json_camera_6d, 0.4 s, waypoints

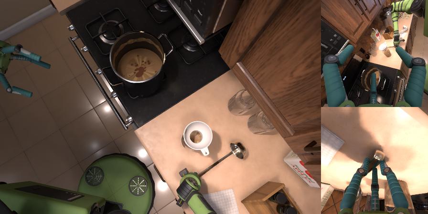R 149 322 1140, 22 8 97, -97 7 22, 28. L -302 -83 637, 91 36 18, -35 93 -10, 102. Camera 1203, 0 -22 -97
{"right": {"position": [0.149, 0.322, 1.140], "rotation": [0.048, 0.994, -0.096, -0.974, 0.068, 0.217], "gripper": 0.028}, "left": {"position": [-0.302, -0.083, 0.637], "rotation": [0.205, -0.031, -0.978, -0.350, 0.931, -0.103], "gripper": 0.102}}

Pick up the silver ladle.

{"right": {"position": [0.157, 0.291, 1.051], "rotation": [-0.194, 0.941, 0.277, -0.973, -0.220, 0.068], "gripper": 0.018}, "left": {"position": [-0.302, -0.083, 0.637], "rotation": [0.205, -0.031, -0.978, -0.350, 0.931, -0.102], "gripper": 0.102}}
